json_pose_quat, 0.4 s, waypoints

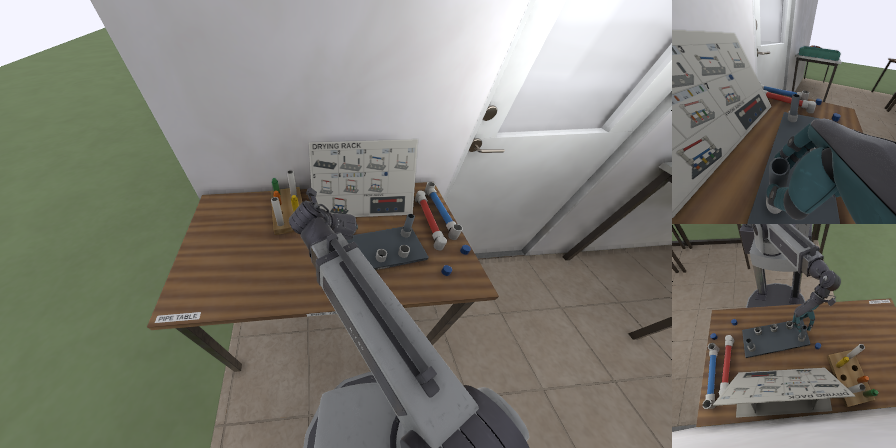R 586 230 128, 49 15 -86, 20 -98 -5, 27, tips 15 24 122, 24 65 123, 6 66 122, -8 29 64, -17 31 56. Base. Camera 37 182 747, 67 8 -74, 12 -99 0
{"arm": {"position": [0.586, 0.230, 0.128], "rotation": [0.050, -0.959, -0.093, -0.262], "gripper": 0.027, "thumb": [0.015, 0.024, 0.122], "index": [0.024, 0.065, 0.123], "middle": [0.006, 0.066, 0.122], "ring": [-0.008, 0.029, 0.064], "little": [-0.017, 0.031, 0.056]}, "base": [0.000, 0.000, 0.000]}

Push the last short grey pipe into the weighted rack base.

{"arm": {"gripper": 0.033, "thumb": [0.015, 0.023, 0.122], "index": [0.024, 0.071, 0.123], "middle": [0.006, 0.071, 0.123], "ring": [-0.009, 0.030, 0.072], "little": [-0.017, 0.031, 0.068]}}
